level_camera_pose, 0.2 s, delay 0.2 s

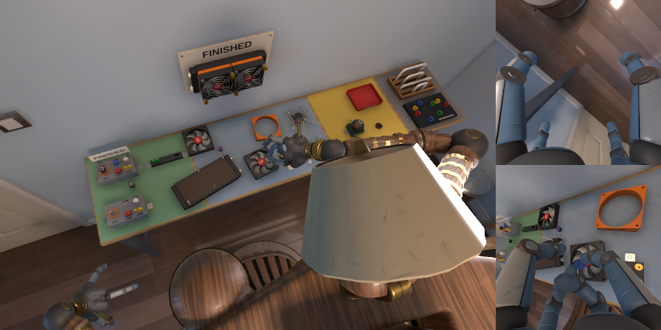R 172 1070 526, -62 72 32, 63 70 -33, 0, tips 0 -45 179, 17 1 179, 0 -26 113, -18 1 179. L -478 1315 -17, 12 97 21, 28 17 -94, 195, tips 0 110 179, 110 0 179, 0 -110 179, -110 0 179. Base. Camera 2048, 6 92 39, 100 -7 0
R543768382438572532563570467000t500500500i500500500m500500500r500500500 L381829246512597521528517406195t500500500i500500500m500500500r500500500 B500500500

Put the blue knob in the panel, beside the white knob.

R520766372438572532564570467000i494499497r507500496
